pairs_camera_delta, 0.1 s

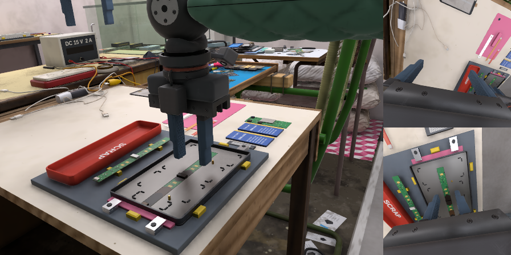R 1 39 471, 7 93 37, 82 16 -55, 37. L -234 -245 700, 6 93 37, 88 13 -46, 110. Camera 253, -6 -93 -37

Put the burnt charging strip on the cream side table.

R: position x=-16 y=+17 z=-14 rotation rx=-0.3 ry=-0.1 rz=+0.1 | L: position x=+0 y=+0 z=+0 rotation rx=+0.1 ry=+0.0 rz=+0.0
